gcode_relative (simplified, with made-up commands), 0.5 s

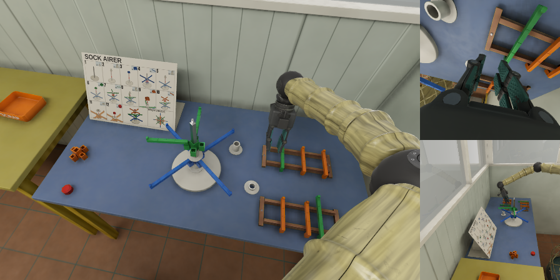R 805 -420 865, -38 -3 -93, 9 -100 0, 30. Camera 273 -302 1552, 58 14 -80, 25 -97 1

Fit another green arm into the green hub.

G91 G1 X3.9 Y-49.9 Z-33.1 A0.1 B-0.3 C-0.7 S29.5
